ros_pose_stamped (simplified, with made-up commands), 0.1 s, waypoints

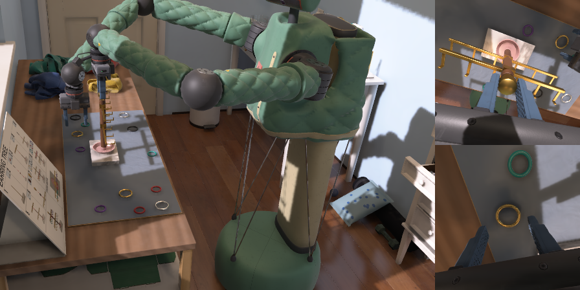R 893 -134 64, 0 -1 -100, -100 0 0, 62. L 802 41 261, 1 0 -100, 10 -100 0, 26. Base. Camera 933 1677 973, -30 -82 -49, -95 30 8
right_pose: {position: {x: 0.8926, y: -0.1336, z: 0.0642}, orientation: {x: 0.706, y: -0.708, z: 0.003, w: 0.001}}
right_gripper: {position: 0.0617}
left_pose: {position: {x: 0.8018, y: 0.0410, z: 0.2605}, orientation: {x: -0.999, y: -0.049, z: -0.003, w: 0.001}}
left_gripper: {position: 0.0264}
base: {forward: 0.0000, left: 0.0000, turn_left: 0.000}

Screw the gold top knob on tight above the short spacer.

right_pose: {position: {x: 0.8921, y: -0.1335, z: 0.0642}, orientation: {x: 0.706, y: -0.708, z: 0.001, w: -0.003}}
left_pose: {position: {x: 0.8009, y: 0.0403, z: 0.2603}, orientation: {x: -0.958, y: 0.286, z: -0.002, w: 0.000}}
left_gripper: {position: 0.0187}
base: {forward: -0.0003, left: 0.0005, turn_left: 0.000}
